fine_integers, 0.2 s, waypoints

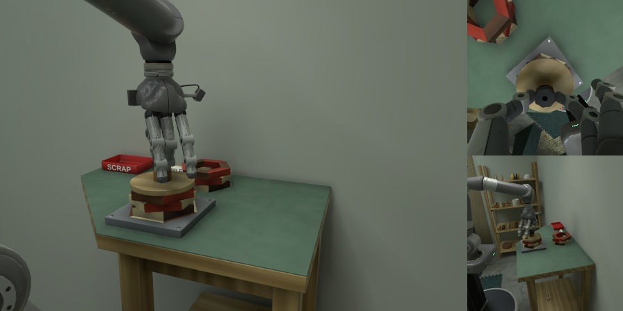R 476 140 130, 0 0 -100, -40 -92 0, 33, tips 0 -30 176, 30 95 176, 0 27 178, -30 97 176. Camera -18 -447 336, 76 60 -25, 62 -78 1
47606,13962,12969,-30742,6384,-11,3301,0,-2960,17560,3034,9504,17604,0,2671,17764,-3034,9687,17566

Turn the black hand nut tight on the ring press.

47517,13813,12946,-25808,17895,-38,1839,0,-658,16672,3034,9532,17596,0,-634,16327,-3034,9474,17572
